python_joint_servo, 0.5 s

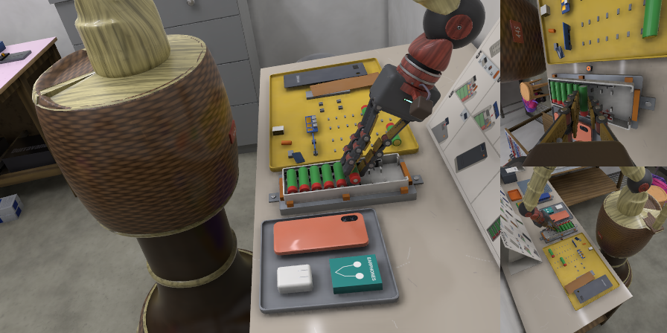R joints 14 40 28 85 -13 59 -99, 459 -164 819, -54 -6 -84, 84 6 -55, 17. Torso joints 257. Camera 435 -822 1314, -20 79 -58, 98 11 -19
arm.servo_j([0.252, 0.705, 0.480, 1.484, -0.227, 1.026, -1.729])
arm.gripper.move(0.017)
torso.move(0.257)

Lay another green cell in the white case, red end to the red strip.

arm.servo_j([0.252, 0.721, 0.486, 1.477, -0.229, 1.012, -1.726])
arm.gripper.move(0.027)
